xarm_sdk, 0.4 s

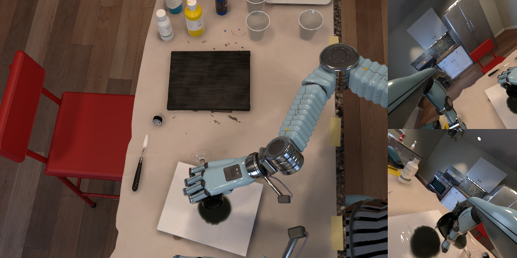R 612 -38 99, 16 5 -99, 94 30 17, 57, tips 16 42 128, 24 115 127, 7 116 128, -11 113 123, -28 113 106. L 580 149 310, 0 0 -100, -100 0 0, 108, tips 16 -23 126, 25 -155 127, 6 -155 127, -11 -156 122, -28 -156 103. Camera 533 149 1148, 12 -33 -94, -99 -10 -9
right.set_servo_cartesian([612.3, -38.4, 99.4, 170.2, 0.0, 107.9])
right.set_gripper_position(446)
right.move_thumb(15.8, 42.4, 128.4)
right.move_index(24.3, 115.3, 127.4)
right.move_middle(6.8, 115.8, 128.0)
right.move_ring(-11.1, 112.9, 122.7)
right.move_little(-27.6, 112.7, 106.3)
left.set_servo_cartesian([580.1, 148.8, 309.7, 179.9, 0.0, -90.0])
left.set_gripper_position(850)
left.move_thumb(16.1, -22.9, 126.4)
left.move_index(24.9, -155.2, 127.3)
left.move_middle(6.5, -155.1, 127.3)
left.move_ring(-11.3, -155.8, 122.4)
left.move_little(-27.9, -155.7, 103.1)

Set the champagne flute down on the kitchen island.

right.set_servo_cartesian([613.7, -41.9, 129.0, 170.7, -14.9, 108.0])
right.set_gripper_position(329)
right.move_thumb(16.1, 53.8, 129.0)
right.move_index(23.4, 102.9, 125.3)
right.move_middle(6.5, 109.3, 126.2)
right.move_ring(-11.0, 111.0, 122.3)
right.move_little(-27.5, 112.8, 106.4)
left.set_servo_cartesian([579.9, 148.9, 309.8, 180.0, 0.0, -90.0])
